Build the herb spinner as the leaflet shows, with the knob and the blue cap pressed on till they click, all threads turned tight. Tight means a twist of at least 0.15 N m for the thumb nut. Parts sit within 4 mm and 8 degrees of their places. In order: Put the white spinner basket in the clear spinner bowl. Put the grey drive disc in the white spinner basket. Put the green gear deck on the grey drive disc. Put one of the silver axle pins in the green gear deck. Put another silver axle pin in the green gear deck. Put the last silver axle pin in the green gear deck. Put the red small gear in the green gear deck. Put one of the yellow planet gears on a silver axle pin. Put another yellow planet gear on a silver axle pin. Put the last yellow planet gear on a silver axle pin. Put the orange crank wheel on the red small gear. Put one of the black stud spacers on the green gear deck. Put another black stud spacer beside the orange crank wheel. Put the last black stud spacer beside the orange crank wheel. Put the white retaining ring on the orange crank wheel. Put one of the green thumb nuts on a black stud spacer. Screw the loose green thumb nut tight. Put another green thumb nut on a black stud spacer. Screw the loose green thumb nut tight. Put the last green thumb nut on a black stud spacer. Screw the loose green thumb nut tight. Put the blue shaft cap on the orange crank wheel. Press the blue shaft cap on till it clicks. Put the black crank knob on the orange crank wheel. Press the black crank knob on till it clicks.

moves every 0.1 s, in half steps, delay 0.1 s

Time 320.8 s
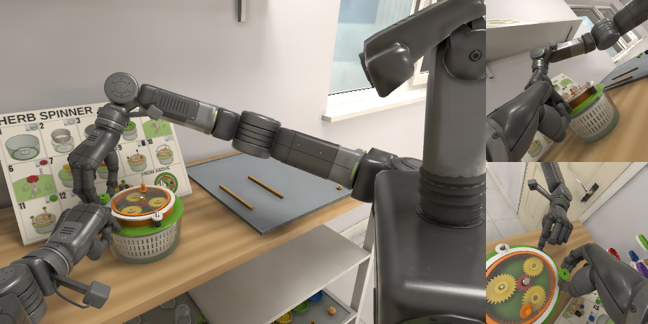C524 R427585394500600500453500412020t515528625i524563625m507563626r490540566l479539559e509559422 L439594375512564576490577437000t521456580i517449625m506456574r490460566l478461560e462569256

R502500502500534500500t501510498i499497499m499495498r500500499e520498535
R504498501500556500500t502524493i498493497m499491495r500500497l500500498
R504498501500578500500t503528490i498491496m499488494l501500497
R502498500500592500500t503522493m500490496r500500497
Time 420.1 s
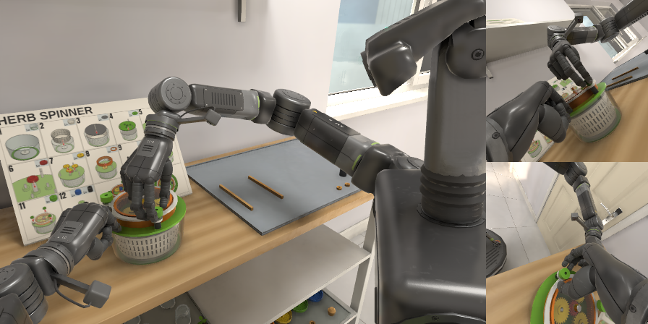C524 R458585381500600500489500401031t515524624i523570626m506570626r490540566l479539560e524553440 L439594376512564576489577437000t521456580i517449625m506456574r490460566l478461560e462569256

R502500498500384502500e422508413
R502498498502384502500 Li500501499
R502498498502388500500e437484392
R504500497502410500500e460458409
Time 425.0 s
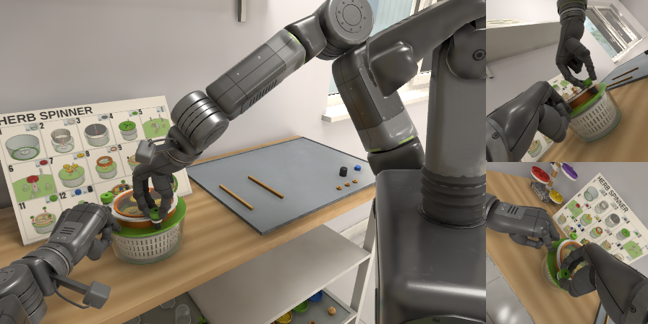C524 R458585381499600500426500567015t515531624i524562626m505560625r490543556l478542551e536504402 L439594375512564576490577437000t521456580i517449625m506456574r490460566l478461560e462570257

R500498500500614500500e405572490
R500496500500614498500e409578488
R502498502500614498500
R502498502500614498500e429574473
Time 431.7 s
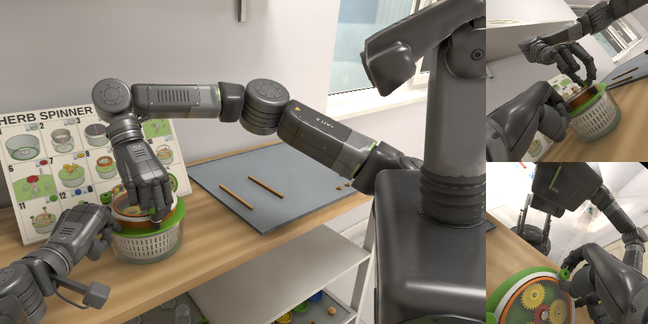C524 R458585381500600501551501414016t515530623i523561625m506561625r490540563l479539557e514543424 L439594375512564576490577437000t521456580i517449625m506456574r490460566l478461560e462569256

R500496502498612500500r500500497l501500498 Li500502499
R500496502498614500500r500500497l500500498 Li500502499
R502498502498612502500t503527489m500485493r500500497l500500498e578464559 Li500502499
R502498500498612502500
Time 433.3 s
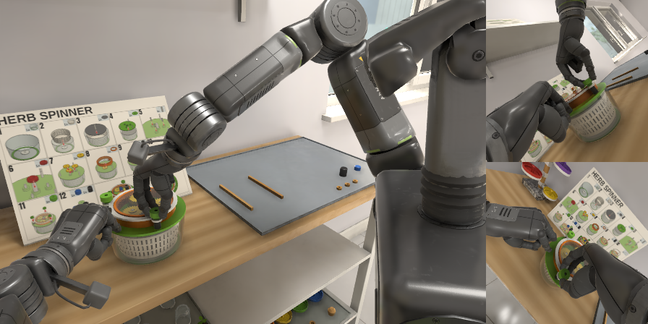C524 R458585381499600500432499573014t514531623i525560625m505560625r490542556l478542551e536505404 L439594375512564576490577437000t521456580i517449625m506456574r490460566l478461560e462569257

R500498500500612498500e407572490 Li500502499
R500498500498614498500e415568477 Li500502499
R502496500498614498500t507528489i496486494r500501500 L502506502i500502499
R502496500500612500500e433568470 Li500502499
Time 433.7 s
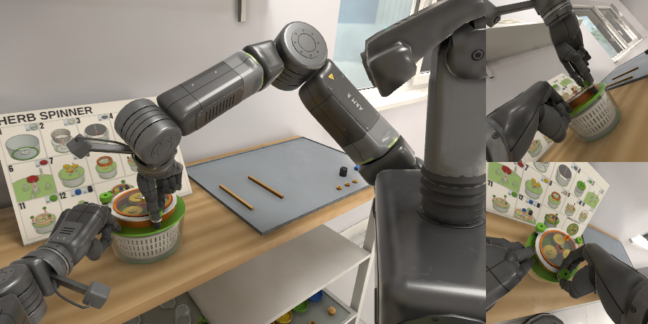C524 R458585381499600500493500600014t513531623i525559625m505561625r490542556l478542551e523515402 L439594375512564576490577437000t521456580i517449625m506456574r490460566l478461560e462569257

R502498500500612498500e435582484 Li500502499
R505500503498610498500e452556467 Li500502499
R505498503498596498500e477518441
R504496499498576498500e492500434 Li500502499
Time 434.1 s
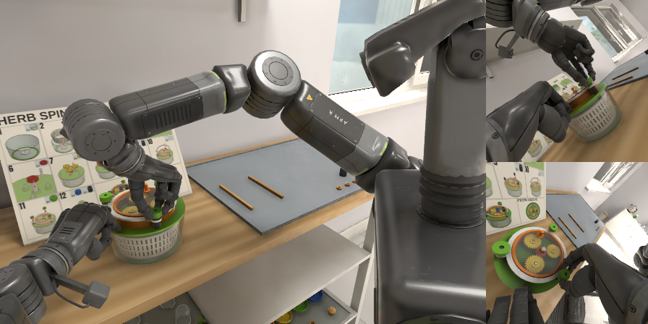C524 R458585381499600501569499573015t513531624i524560625m505560625r490543556l478542551e511526392 L439594375512564576490577437000t521456580i517449625m506456574r490460566l478461560e462569257

R502496500498544500500 Li500502499
R502496502498518500500 Li500502499
Li500502499
Li500502499
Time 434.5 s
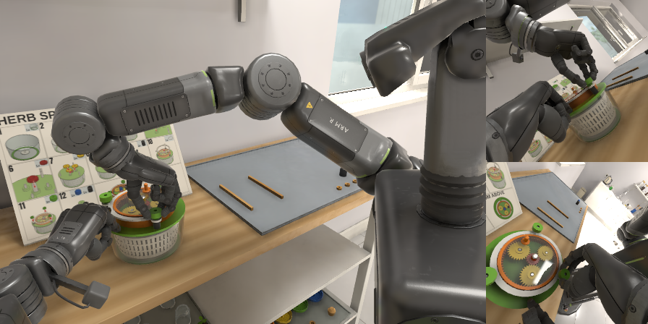C524 R458585381500600501582500558015t514531623i524560625m505560625r490543556l478542551e510526388 L439594375512564576490577437000t521456580i517449625m506456574r490460566l478461560e462569257

Li500502499
Li500502499
Li500502499
R502494500e501500492 Li500502499
Rt508528489i496484494e502498490 Li500502499
Li500502499
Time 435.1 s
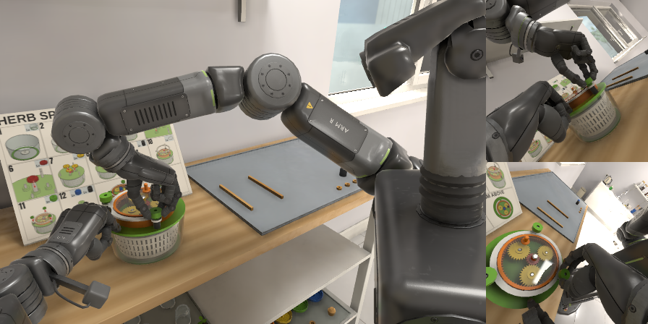C524 R458585381500600500582500558015t514531624i524560625m505560625r490543556l478542551e511526387 L439594375512564576490577437000t521456580i517449625m506456574r490460566l478461560e462569257

Li500502499
Li500502499
Li500502499
Rt502515495i499491497m501493497 Li500502499
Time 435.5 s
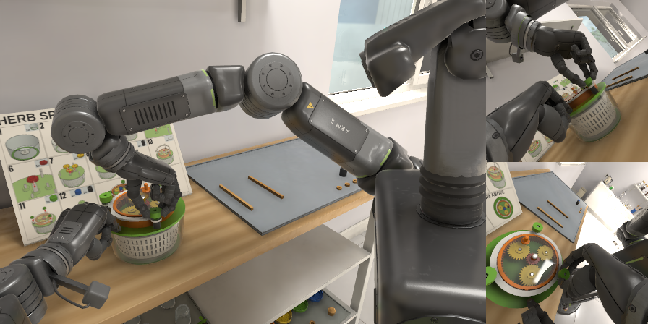C524 R458585380500600500581500558015t516531624i523561625m505560625r490543556l478542551e511526386 L439594375512564576490577437000t521456580i517449625m506456574r490460566l478461560e462569257

R502496502500498500500t499500500i500499500m500499500 Li500502499
R502496502500486500500t500499500i500501500m500501500e500502510 Li500502499
R502496502500466500500t500499500i499502500m499501500e504498524 Li500502499
R504498501500442500500t500499499i499502499m500501499e509496543 L504508501
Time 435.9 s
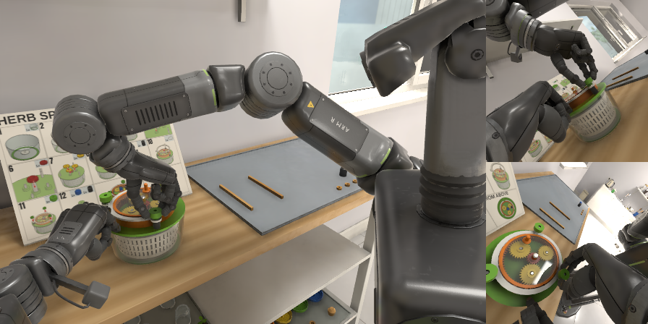C524 R458585381500600501575500566020t516528624i523563626m505563626r490543556l478542551e511525389 L439594375512564576490577437000t521456580i517449625m506456574r490460566l478461560e462569257

R504498501500416500500t500498499i500502499m500502499e510500565 Li500502499
R502498502498400500500t499495500i500506500m501506500r500499502l500499503
R500496502500394500500t499496501m501506501r500498506
R502496502500394500500i501503500r500499505l501498506
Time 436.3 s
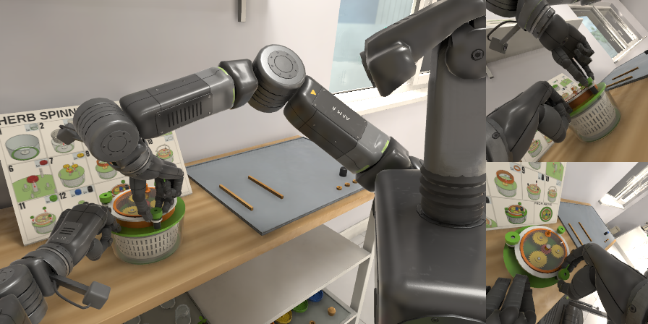C524 R458585381500600500521500598029t515524624i523569625m506568625r490542559l478541553e515523401 L439594375512564576490577437000t521456580i517449625m506456574r490460566l478461560e462569256

R502498500500392500500i501501500 Li500502499
R502498502500392500500r500500502l500500503
R502500502500392500500t500501500r500500502l500500502
R502498502500392500500m500501500r500500502
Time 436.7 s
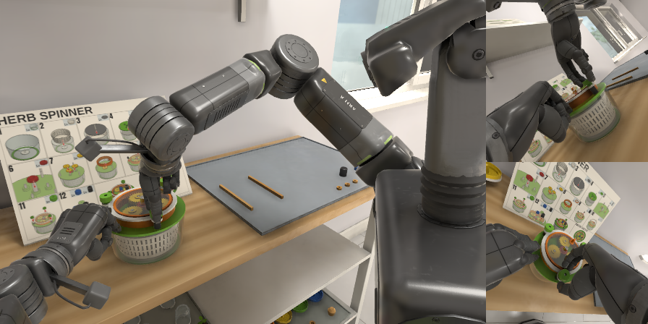C524 R458585381500600500447500585031t515523624i524570625m506569626r490541563l478540558e524521416 L439594375512564576490577437000t521456580i517449625m506456574r490460566l478461560e462569256

R502498502500394500500r500500502
R502498502500394500500l501500501e547538594
R502500502500394500500r500499501
R502498502498394500500r500499501e541554579
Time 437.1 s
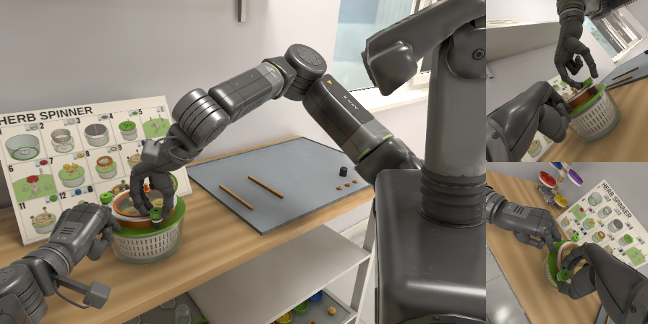C524 R458584380500600501407500536031t515524624i524570625m506570626r490541565l479539559e531525430 L439594375512564576490577437000t521456580i517449625m506456574r490460566l478461560e462569256

R502500502498396500500r500499501 Li500502499
R502498502500398500500
R500500502500402500500
R500498500498406500500e478594526 Le498506502
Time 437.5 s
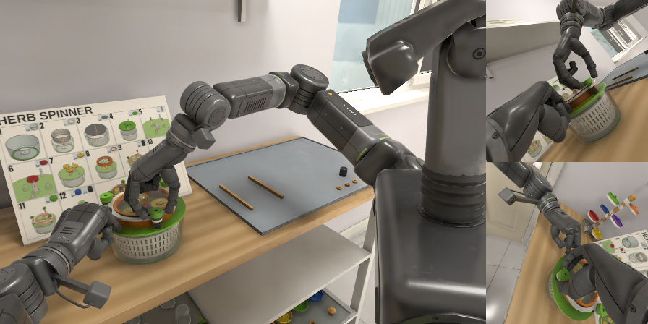C524 R458584381500600501406500465031t515524624i524570625m506570626r490540566l479539559e537537443 L439594375512564576490577437000t521456580i517449625m506456574r490460566l478461560e462569256

R500500502498418500500
R500500502500434500500
R502498500500462500500
hold
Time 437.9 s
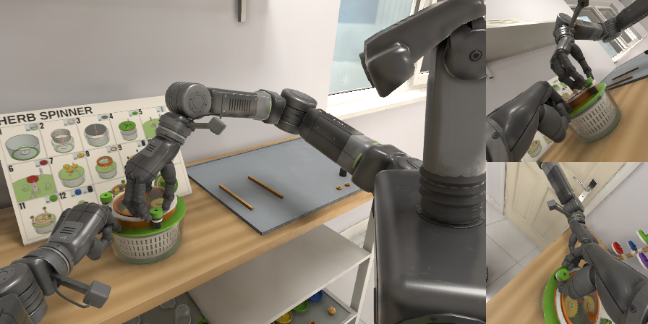C524 R458584381500600500436500423031t515524624i524570625m506570626r490540566l479539559e533552447 L439594376512564576490577437000t521456580i517449625m506456574r490460566l478461560e462569256

L502506500
hold
hold
L502508500
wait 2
R500500498
hold
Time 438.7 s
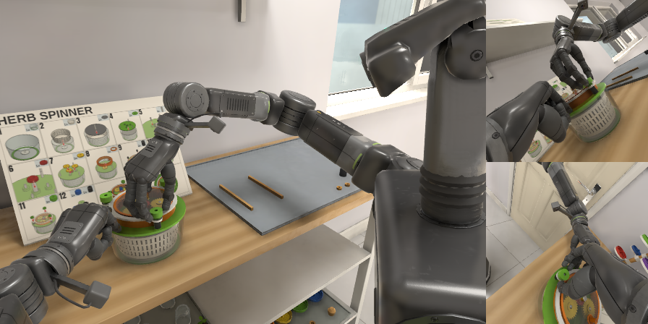C524 R458585381500600500438500422031t515524624i524570625m506570626r490540566l479539559e532553446 L439594375512564576489577437000t521456580i517449625m506456574r490460566l478461560e462569256

hold
hold
Rt500504500i500496500m500495500
R502498500500502500500t500505500i500495500m500494500
R502498500500504500500t500505500i500495500m500494500
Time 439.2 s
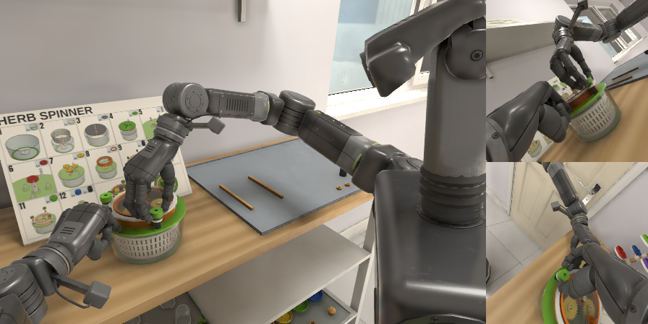C524 R458585381500600500437500422026t515526624i524567625m506567626r490540566l479539559e532553446 L439594375512564576490577437000t521456580i517449625m506456574r490460566l478461560e462569256

R502498500500506502500t500499500i500495500m500494500
R502498500500508502500t500499500i500495500m500494500
R502498500500514500500i500495500m500494500
R502498500500528500500m500499499
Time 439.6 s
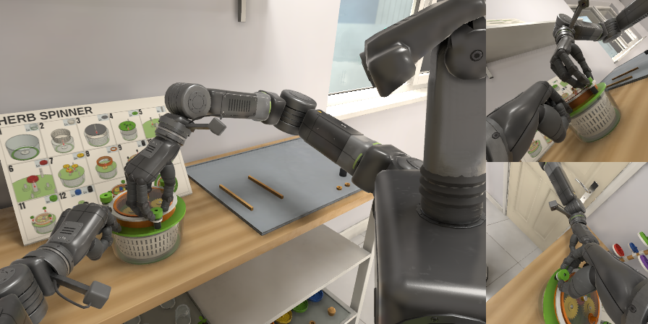C524 R458585380500600500432500426020t515526625i524561626m506560626r490540566l479539559e533552447 L439594375512564576490577437000t521456580i517449625m506456574r490460566l478461560e462569256

R502498500500542500500t501513497i499495498m500494497r500500499l500500499
R502498502500564500500t502525492i498491496m500489494r500500497l500500497
R502498500500582500500t503525492i498491496m500488494
R502498500500592500500t503521493i498492497r500500497l501500497 L500506500
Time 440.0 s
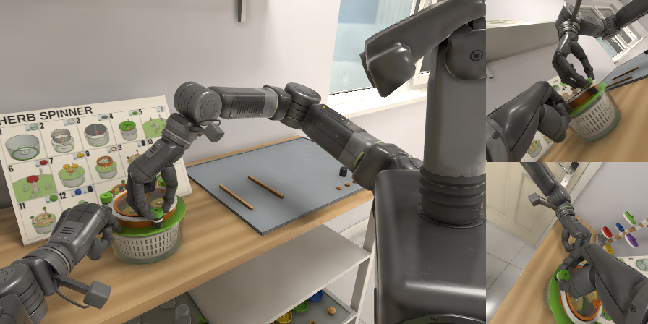C524 R458585381500600500412500452016t514529624i524559625m507561626r490540564l479539557e535548447 L439594375512564576489577437000t521456580i517449625m506456574r490460566l478461560e462569256

R502498498500594500500m499487494r500500497 Li500501499
R500498500500594500500t505522493i498492497m498486493l501501498e477446455 L500508500
R500498500500588500500t506521493m498485493r500500497l500500498
R502496500500578500500t507525491i498490496m498484492l500500498
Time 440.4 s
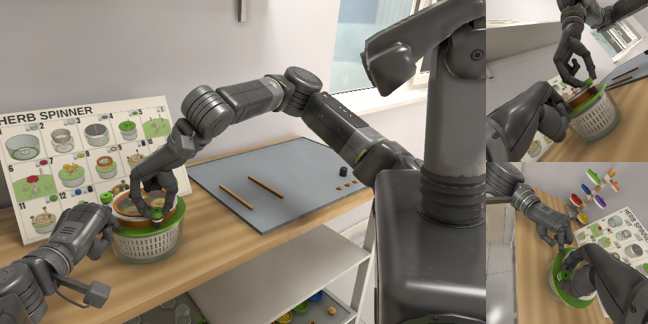C524 R458585381500600500402500521016t512529624i523559624m506561626r490540560l479540554e531536438 L439594375512564576489577437000t521456580i517449625m506456574r490460566l478461560e462569257

R502498500500566500500t508528490i498489496m499482492r500501497l500500498
R502498500500562500500t509529489m500482491l500501498e472472450 Li500502499
R502496500500558500500i498489496
R502496500500546500500t511528489r499501499l500501499
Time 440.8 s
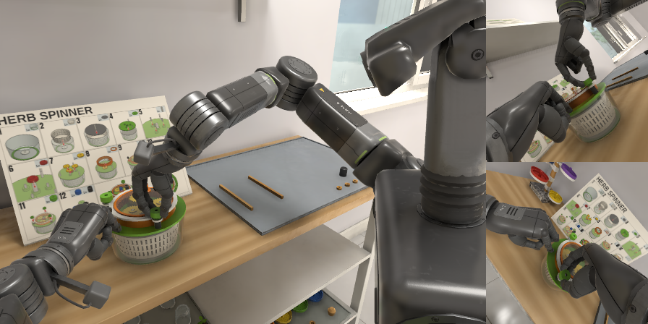C524 R458585381500600500420499561014t510530623i524558624m508562626r490541557l479541552e526530429 L439594375512564576489577437000t521456580i517449625m506456574r490460566l478461560e461569257

R502496500500532500500
R504496501500522500500t513528489m497480491r500501499l500501499
R504496501500520500500
R502498502500520500500t514528489m498480490r500502499
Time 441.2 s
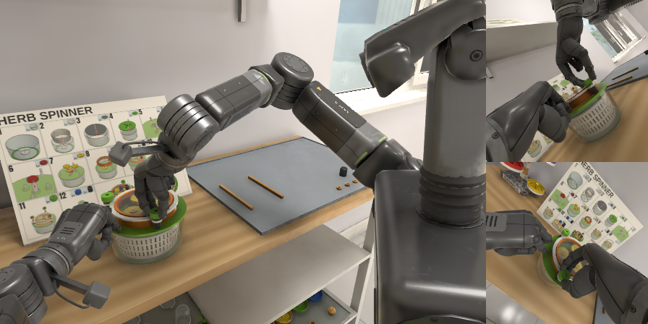C524 R458585380500600501431499573014t510531623i524558624m506561626r490542556l478542551e523529425 L439594375512564576489577437000t521456580i517449625m506456574r490460566l478461560e461569257

R502498502500520500500
R502498502500520500500t515528488i497489495m499482490
R502498502498522500500
R502496502500522500500
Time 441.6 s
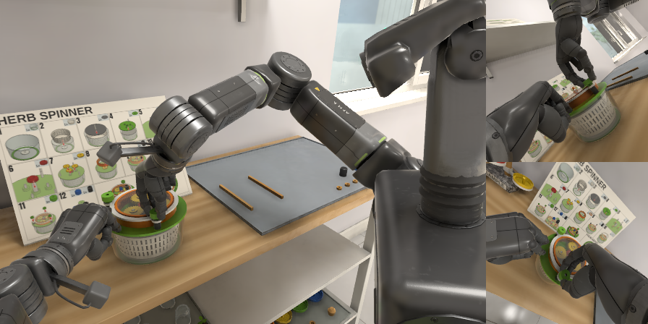C524 R458585380499600500443499582013t511531623i525558624m503559625r490543556l478542551e521529422 L439594375512564576489577437000t521456580i517449625m506456574r490460566l478461560e462569256

R503496504500522500500t514528488i496488495m502485492 Li501503499
R503496504500522500500
R503496504500520500500e493494483
R502498502500494500500
